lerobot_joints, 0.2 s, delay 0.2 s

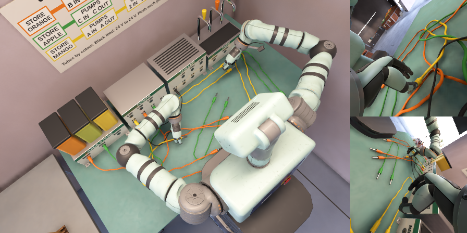R joints 43 86 -28 107 144 -83 -41, 445 -304 147, 12 1 -99, 1 100 1, 13, tips 15 22 91, 14 57 92, 5 37 62. L joints 84 37 -79 98 157 -131 -79, 371 98 38, -1 1 -100, 89 -46 -1, 20, tips 13 -23 104, 18 -56 105, 3 -55 106. Torso joints 212. Base. Camera 46 238 1104, 36 -17 -92, -64 -76 -10
{"right_j1.pos": 43.1, "right_j2.pos": 86.1, "right_j3.pos": -27.8, "right_j4.pos": 106.6, "right_j5.pos": 144.2, "right_j6.pos": -83.0, "right_j7.pos": -41.4, "right_grip.pos": 16, "right_thumb_x.pos": 14.5, "right_thumb_y.pos": 21.6, "right_thumb_z.pos": 90.7, "right_index_x.pos": 14.3, "right_index_y.pos": 57.3, "right_index_z.pos": 91.6, "right_middle_x.pos": 5.4, "right_middle_y.pos": 37.0, "right_middle_z.pos": 61.8, "left_j1.pos": 83.8, "left_j2.pos": 36.5, "left_j3.pos": -79.3, "left_j4.pos": 97.6, "left_j5.pos": 157.1, "left_j6.pos": -131.2, "left_j7.pos": -79.2, "left_grip.pos": 24, "left_thumb_x.pos": 12.6, "left_thumb_y.pos": -23.2, "left_thumb_z.pos": 104.4, "left_index_x.pos": 17.6, "left_index_y.pos": -55.5, "left_index_z.pos": 105.4, "left_middle_x.pos": 3.5, "left_middle_y.pos": -55.1, "left_middle_z.pos": 105.5, "t1.pos": 212.0, "forward.pos": 0.0, "left.pos": 0.0, "turn_left.pos": 0.0}

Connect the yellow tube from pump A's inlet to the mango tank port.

{"right_j1.pos": 43.1, "right_j2.pos": 86.1, "right_j3.pos": -27.8, "right_j4.pos": 106.6, "right_j5.pos": 144.2, "right_j6.pos": -83.0, "right_j7.pos": -41.4, "right_grip.pos": 16, "right_thumb_x.pos": 14.3, "right_thumb_y.pos": 21.5, "right_thumb_z.pos": 90.8, "right_index_x.pos": 14.3, "right_index_y.pos": 57.9, "right_index_z.pos": 91.7, "right_middle_x.pos": 5.5, "right_middle_y.pos": 37.0, "right_middle_z.pos": 61.9, "left_j1.pos": 80.8, "left_j2.pos": 35.2, "left_j3.pos": -79.2, "left_j4.pos": 96.0, "left_j5.pos": 153.2, "left_j6.pos": -130.7, "left_j7.pos": -80.5, "left_grip.pos": 25, "left_thumb_x.pos": 12.5, "left_thumb_y.pos": -22.8, "left_thumb_z.pos": 104.2, "left_index_x.pos": 17.3, "left_index_y.pos": -55.9, "left_index_z.pos": 105.3, "left_middle_x.pos": 3.5, "left_middle_y.pos": -55.0, "left_middle_z.pos": 105.6, "t1.pos": 212.0, "forward.pos": -0.1, "left.pos": -0.1, "turn_left.pos": 0.0}
